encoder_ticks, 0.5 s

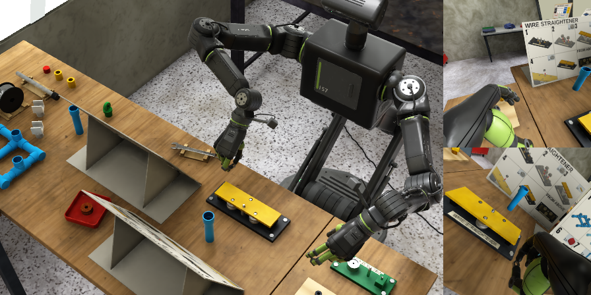R joints 112 38 -109 114 -114 68 -100, 504 -114 59, 1 1 -100, 100 3 1, 2, tips 17 34 106, 18 58 108, 7 44 65, -10 41 57, -21 41 52. L joints 66 37 -21 71 66 -85 23, 629 283 134, 0 -53 -85, -100 -1 1, 75, tips 15 -2 125, 24 -92 126, 6 -92 126, -10 -40 66, -21 -39 59. Torso joints 317. Base. Camera 1489 669 1497, -52 -44 -73, -63 78 -2
3320,2485,809,3339,753,2823,915,2,17,34,106,18,58,108,7,44,65,-10,41,57,-21,41,52,2794,2470,1812,2853,2803,1081,2310,75,15,-2,125,24,-92,126,6,-92,126,-10,-40,66,-21,-39,59,317,0,0,2048

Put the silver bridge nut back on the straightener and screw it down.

3312,2264,838,3072,833,2863,918,0,18,40,103,19,52,105,7,45,63,-10,43,56,-21,41,51,2795,2471,1813,2854,2804,1079,2312,75,15,-2,125,24,-91,126,6,-92,126,-10,-40,66,-21,-39,59,315,0,0,2048
